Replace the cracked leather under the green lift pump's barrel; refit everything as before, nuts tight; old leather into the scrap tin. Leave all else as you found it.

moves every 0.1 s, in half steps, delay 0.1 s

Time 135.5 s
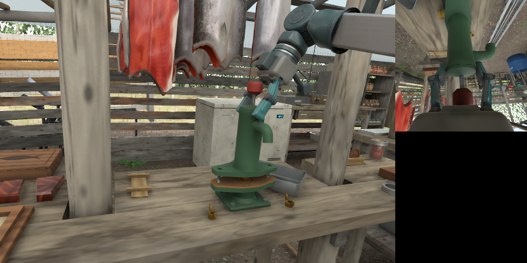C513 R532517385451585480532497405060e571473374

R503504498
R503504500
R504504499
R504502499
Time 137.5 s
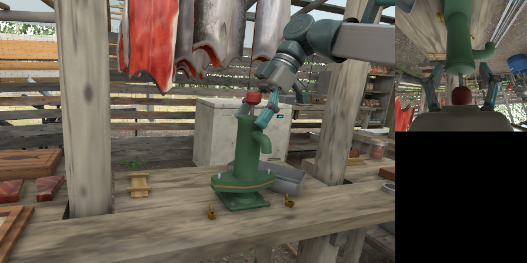C513 R532522385451585481532497405080e571478374

hold
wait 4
R500502503
hold
hold
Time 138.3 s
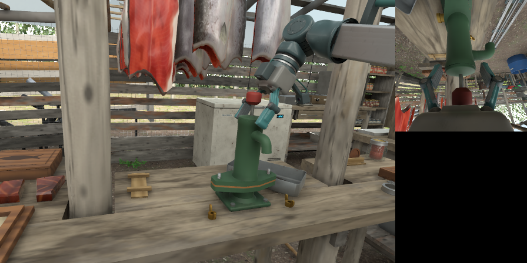C513 R532522385451585480532497405080e571478374

hold
R519494506
R541490512500502500500
R560486518500504500500
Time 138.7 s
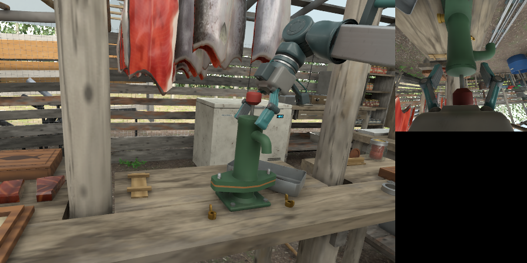C513 R532522385451585480532497405080e571479375

R566490516500512500500
R563504508502528499500
R559524499502548496462
R549540492502562496500
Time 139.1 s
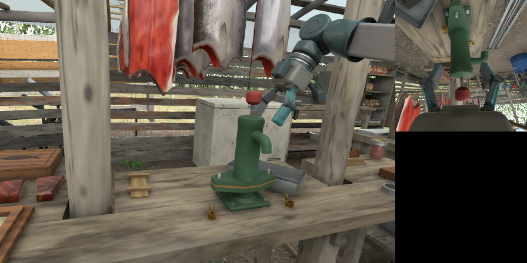C513 R543521388450585484525497403080e581477375

R539550489502572496500
R531556488502574496500
R527556486502576496500
R525556487500576497500
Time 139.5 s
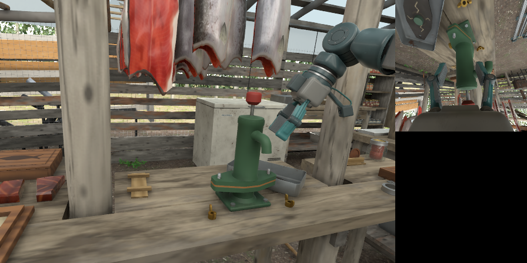C513 R551529387450587505485497401056e589484361

R525556487500576497500
R524558485500576497500
R524558485500576497500
R525560484500576497500
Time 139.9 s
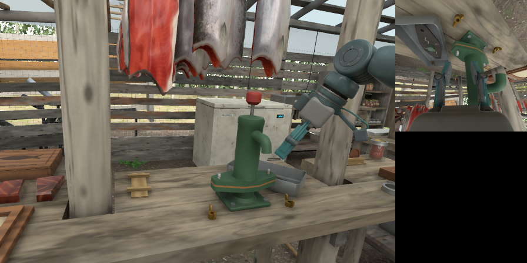C513 R555539384459587527442498418042e589493347

R524562485500576497500
R522564486499568496500
R519566489499558498500
R512560493499540498500
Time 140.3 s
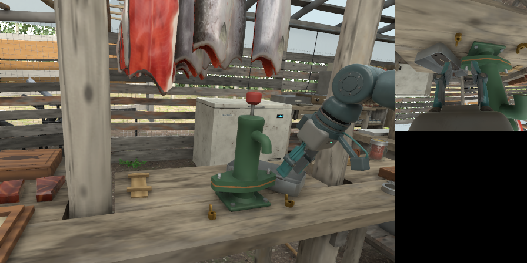C513 R559550382477588542413500451042e585502336

R506550495
R503532498499508498500
hold
hold
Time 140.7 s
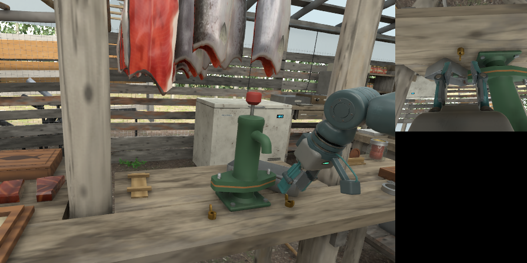C513 R561559381485588545405500468042e582509334

hold
R500516500500484500500
R500532500500470500500
R500544500500472500500
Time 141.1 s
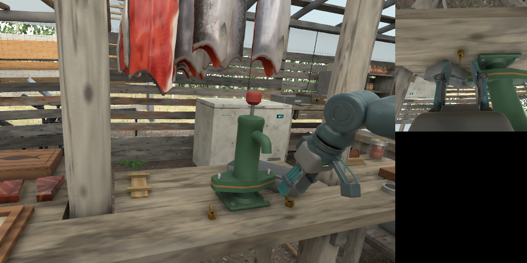C513 R561561381483588544407500464042e583510334

R500542500
R500528500500494500500
R500514500
hold
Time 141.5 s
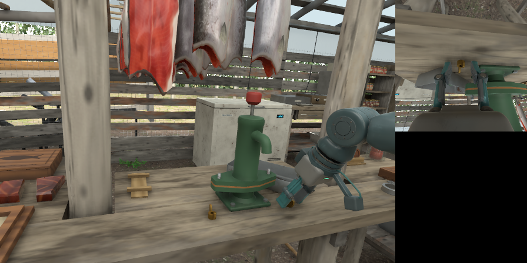C513 R561568381479588542411500454042e585516335

hold
hold
R500500500500500500470
hold
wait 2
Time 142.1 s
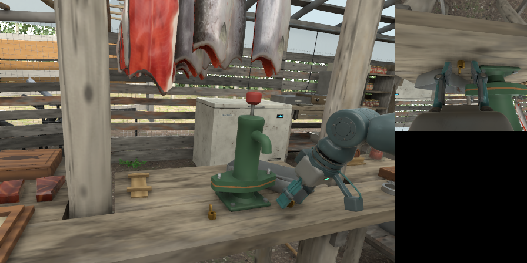C513 R561568381479588542411500454040e585516335

hold
hold
hold
R500500500500500500494
R500488500
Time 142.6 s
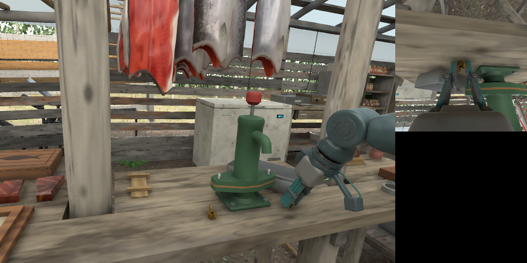C513 R561568381479588542411500454016e585516335

R498468501
R492440503500504500500
R483412507500508500500
R471400518500514500500
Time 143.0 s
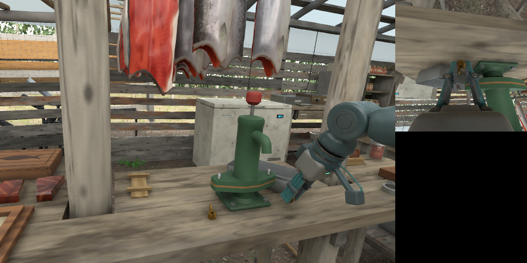C513 R561563381479588542411500455016e585512335

R456402532500518500500
R451424541500518500500
R450452544500516500500
R463482534500512500500
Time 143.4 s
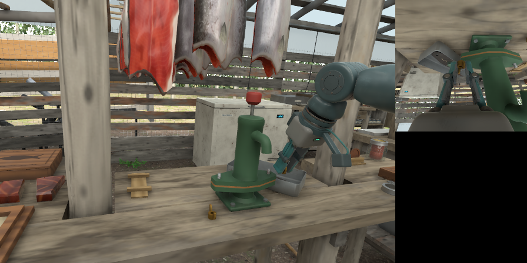C513 R554547385483588543407500463016e577498339

R478510521
R491520509
hold
R500506500
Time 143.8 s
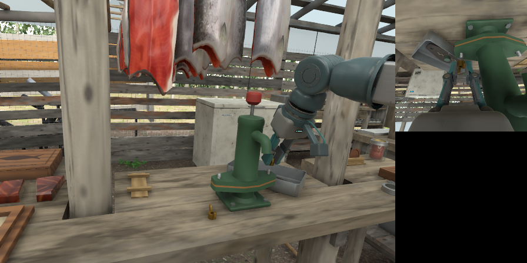C513 R549546390486589544405500468016e571498344

hold
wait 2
R500502500
R499506498
R499510498
